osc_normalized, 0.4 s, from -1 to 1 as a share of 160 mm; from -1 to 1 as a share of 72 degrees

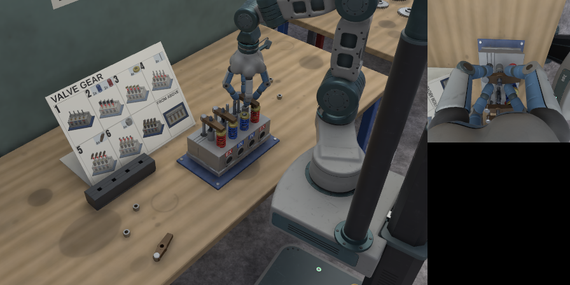R 408 -98 179, 0 0 -100, -63 78 0, 40, tips 0 -29 157, 29 0 157, 0 29 158, -29 0 158. Base. Camera -172 883 996, 43 -61 -67, -82 -58 -1

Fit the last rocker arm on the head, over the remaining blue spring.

[-0.030, 0.204, 0.216, -0.004, 0.003, 0.014, 0.51, 0.000, 0.000, 0.000, 0.000, 0.000, 0.000, 0.000, 0.000, 0.000, 0.000, 0.000, 0.000, 0.000, 0.000, 0.000]
